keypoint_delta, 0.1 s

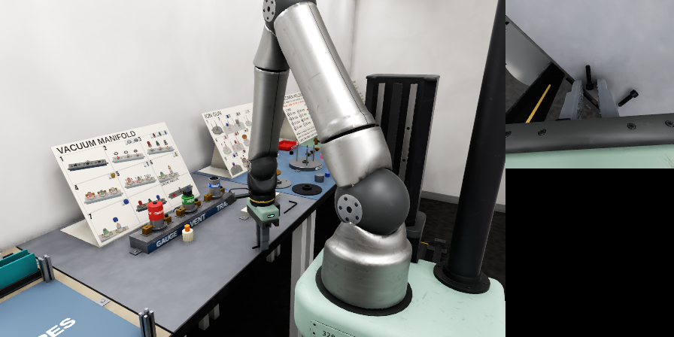R 21 481 813, 0 100 0, -36 0 93, 18. Base. Camera 494, 0 31 95, 100 1 0

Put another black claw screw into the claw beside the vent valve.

R500500500494500516507500483 B500500500
